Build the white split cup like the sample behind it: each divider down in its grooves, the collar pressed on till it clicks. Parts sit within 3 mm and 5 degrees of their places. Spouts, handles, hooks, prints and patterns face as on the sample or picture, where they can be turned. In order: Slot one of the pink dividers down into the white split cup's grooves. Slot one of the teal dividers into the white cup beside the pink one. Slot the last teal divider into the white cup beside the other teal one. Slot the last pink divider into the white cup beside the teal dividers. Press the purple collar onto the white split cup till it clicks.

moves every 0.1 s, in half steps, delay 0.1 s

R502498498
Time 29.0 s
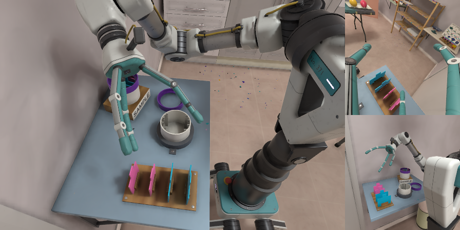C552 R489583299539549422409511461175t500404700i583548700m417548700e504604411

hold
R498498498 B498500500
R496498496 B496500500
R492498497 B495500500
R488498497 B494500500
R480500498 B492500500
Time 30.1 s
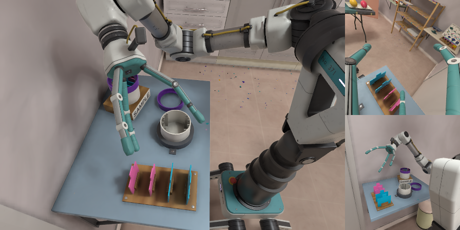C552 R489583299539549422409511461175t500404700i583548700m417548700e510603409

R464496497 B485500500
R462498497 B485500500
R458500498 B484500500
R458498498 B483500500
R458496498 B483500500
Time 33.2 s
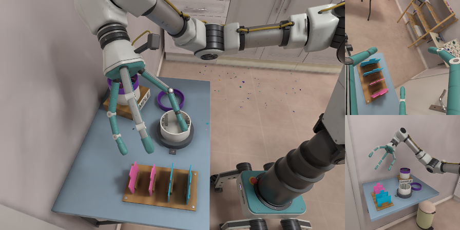C552 R487586299534558426423473443144t500422700i568540700m432540700e530590394

R500518496490448577500t500511500i491494500m509494500e500498502
R500518496492446577500t500511500i490495500m510495500e500484518
R502518498494444575500t500511500i490495500m510495500e498480518
R502518498496442575500t500511500i490495500m510495500e499484516
R502520498498440572500t500511500i490494500m510494500
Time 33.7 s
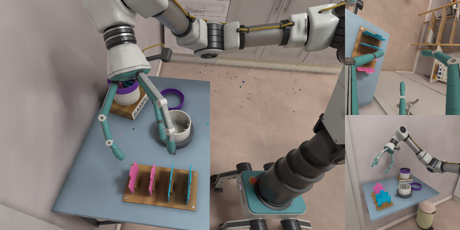C552 R486591299525570433472439426109t500440700i553531700m447531700e530589396

R502520496500440570500t500511500i490494500m510494500
R500522496502438568500t500512500i490494500m510494500
R502520496504436568500t500512500i490494500m510494500
R502522496508434566500t500512500i490494500m510494500
R502522496509432563500t500512500i489494500m511494500
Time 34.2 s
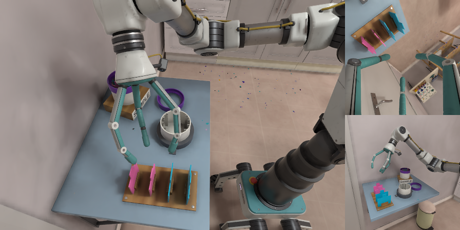C552 R485596299515579441535440428073t500458700i538522700m462522700e530588396

R500526496511430561500t500513500i489494500m511494500
R500534496511430561500t500513500i489494500m511494500
R502550496513430559500t500512500i489493500m511493500
R504566498513432557500t500506500i491494500m505497500
R504578498512440547500t500504500i495497500m505497500
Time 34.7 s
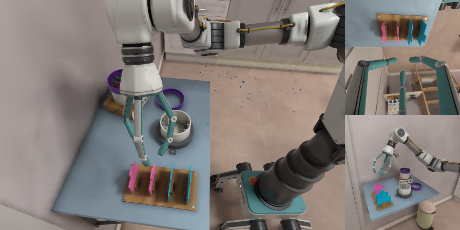C552 R484604299503588452587474458031t500480700i520511700m481511700e530589396

R504584498511450539500t500504499i496498499m504497499
R504574498508462527500t500509498i491495497m511494497
R506560496506472520500t500499500i499500500m502499500
R504538498503484512500t500497501
Rt500495501
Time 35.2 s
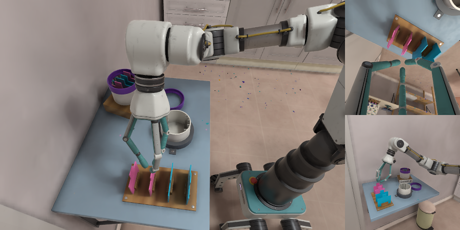C552 R484619300496590457599497485013t500487699i511506698m489506698e532595399

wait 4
Rm499500500
R504498498
R504496496
hold
hold
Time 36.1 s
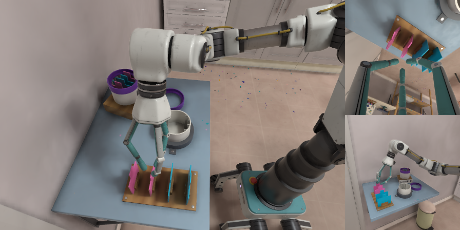C552 R484621300495590458599500488022t500482700i515509700m485509700e533596399

hold
hold
R502514500502500500500
R502530502504502500500
R502546504
R502552504504502500500
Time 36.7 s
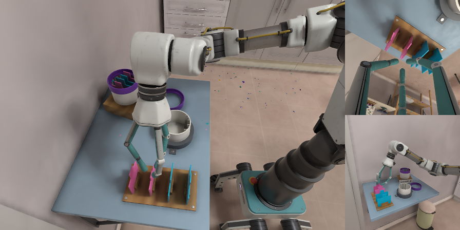C552 R484624300495591459599500487022t500482700i515509700m485509700e533597399

R502548502
R504540500
R502524500
hold
hold
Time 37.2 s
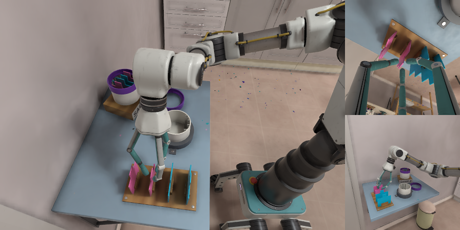C552 R484632301495592460599500487022t500482700i515509700m485509700e535601400

R502500498
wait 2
Rt500505500i496497500m505498500
hold
Rt500505500i495497500m505497500
Rt500505500i495497500m505497500
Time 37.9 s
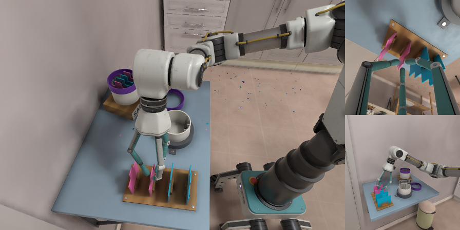C552 R484633301495592460599500487014t500487700i512506700m489507700e535602400

Rt500505500i495497500m505497500
Rt500505500i495497500m505497500
Rt500501500i495497500m505497500
Rt500502499i498499499m502498499
Rt500506498i494496497m506496497
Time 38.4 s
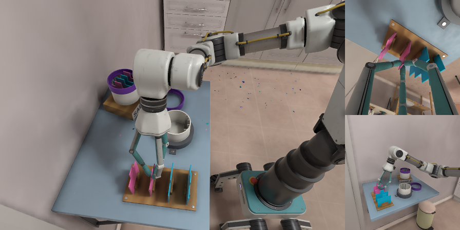C552 R484633301495592460599500487003t500490700i506504700m494504700e535601400

Rt500511496i490493495m510493495
Rt500513495i487491494m513492494
Rm512491494
R502488498
R502468498t500511496i488491494
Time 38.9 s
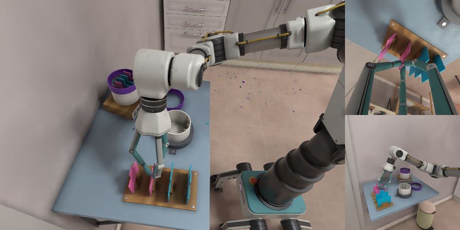C552 R484632301495592460599500487000t500492699i505503699m496504699e535601400

R504442498500504500500
R504414498500508500500i487492494m513492494
R506394499500516502500
R510380505502526502500
R520386518502542500500e487444513
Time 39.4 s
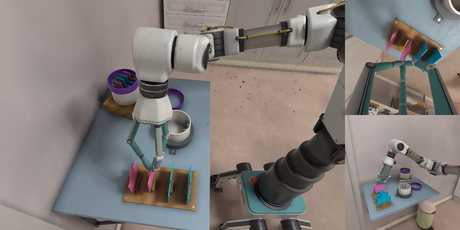C552 R484619301492591460598500481000t500493699i504504699m496504699e532596399

R529410540500560500500e496440547
R539442559500574500500e508452568
R544470569500582500500e515450583
R548486572500584500500e519444583
R546494572500586500500e519438577
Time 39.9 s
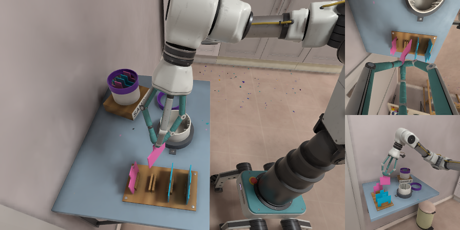C552 R489605311476592468581501441000t500493699i504504699m496504699e532585407

R546498572500586500500e520428569
R544498573500586500500e519422559
R544498573500586500500e520408550
R542498573500586500500e524392548
R540506569500584500500e523400536
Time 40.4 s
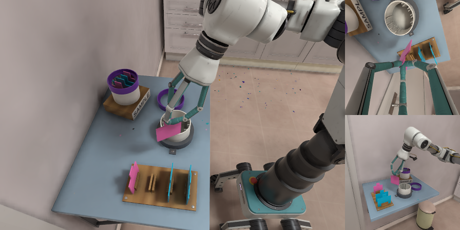C552 R497604327461591487534501406000t500493699i504504699m496504699e535570421

R535518563502580500500e518414521
R526532548502566498500e511446509
R516542529500548498500e504478502
R507536511500528500500
R506524501500514500500
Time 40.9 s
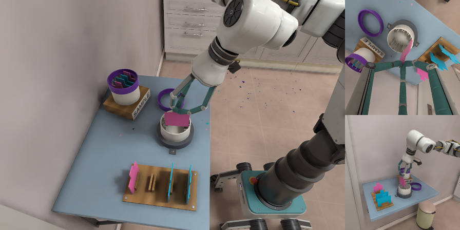C552 R502610339460591506487501401000t500493699i504504699m496504699e538555425

R504510498
hold
hold
hold
R496496502496496502500
R492496505492494503500
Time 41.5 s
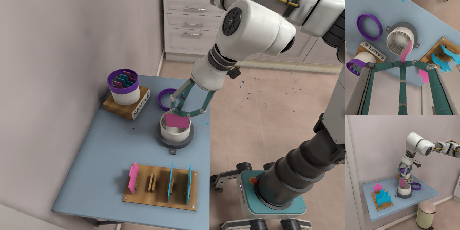C552 R502612339460591507484501401000t500493699i504504699m496504699e538555424

R493502507
R494508502494496502500
R498514500
R500518498
R502524498
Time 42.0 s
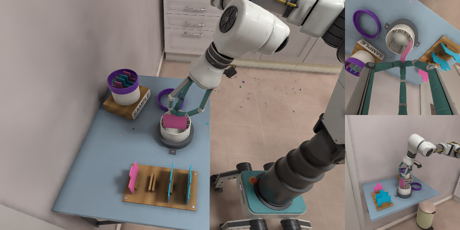C552 R501613340459591503487497401000t500493699i504504699m496504699e540558428

R502532498
R502546498
R502556498
R502562498
R504562498
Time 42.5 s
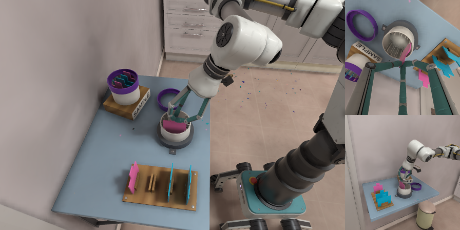C552 R501622340459591503487497401000t500493699i504504699m496504699e540562428

R504552498
R504538498
R502520498
R502510498
hold
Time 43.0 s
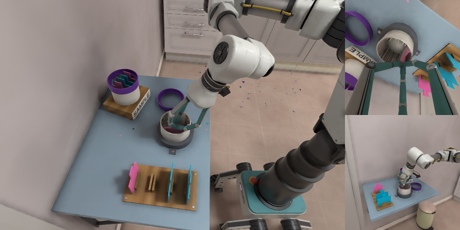C552 R501631340459591503487497401000t500493699i504504699m496504699e540569429

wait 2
Rt500508498i490494496m509493496
Rt500503499i497498499m503498499
Rt500499500i501500500m499500500
Rt500499500i501501500m499501500
Rt500498500i502501500m498501500
Rt500498500i502501500
Rt500494500i506503500m494503500
Rt500494500i506503500m493503500
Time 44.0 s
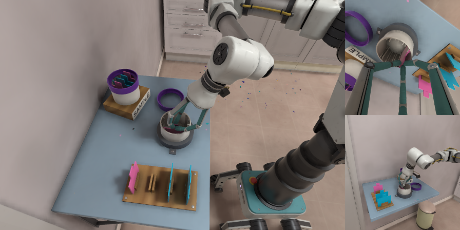C552 R501631340459591503487497401008t500488699i508506700m493506699e540569429

Rt500496500i505502500
hold
R502494498m499500500
R502478498i501500500e502482504
R502458498500494500500
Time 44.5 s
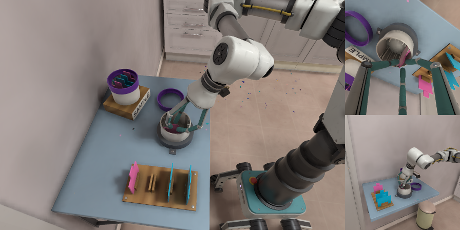C552 R501630340459591503487497401018t500484699i513508700m487508700e540569429

R501436490500474500500
R502426480502452500500
R501434460502436500500
R497454442502426502500
R494474428502422502500
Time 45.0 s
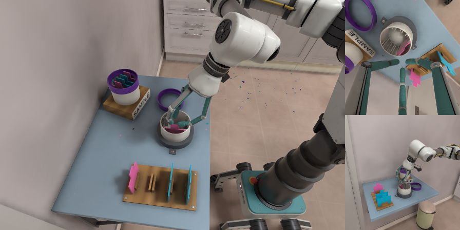C552 R501619334460591491517498402019t500484699i514508700m487508700e541562431

R491486420502420502500
R491494416502420500500e488502481
R491498414500418500500e488502479
R489498413500418500500
R489498413500418502500
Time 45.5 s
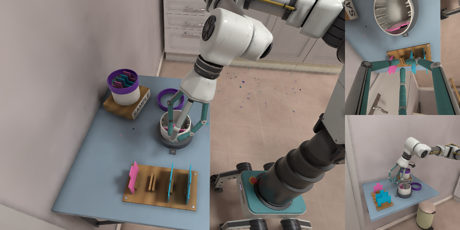C552 R499617319469591474563499422019t500484699i514508700m487508700e539562428

R489500413500420502500
R489506417500420502500
R488524429500424502500
R491544443500430502500
R495560462500446502500
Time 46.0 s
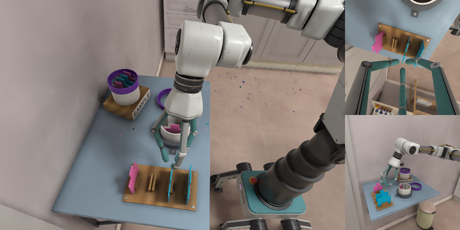C552 R498620302487591462594500466019t500484699i514508700m487508700e534563418

R498564480500464500500
R499556492
R502546498
R502530498
hold
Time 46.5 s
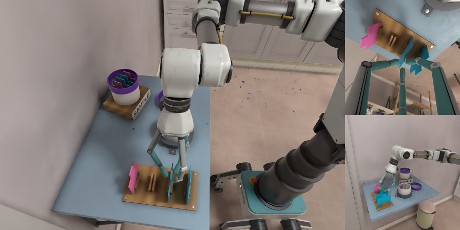C552 R497632299495591460599499486019t500484699i514508700m487508700e533572414

hold
hold
hold
Rt500505500i495497500m504497500
hold
Rt500505500m504497500
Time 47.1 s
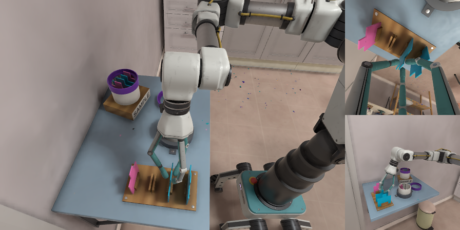C552 R497633299495591460599500486014t500487699i511507700m488507700e533572414

Rt500505500i495497500m504497500
Rt500505500i495497500m504498500
Rt500505500m505497500
Rt500499500i500499500m505497500
Rt500503499i497497499m502498499
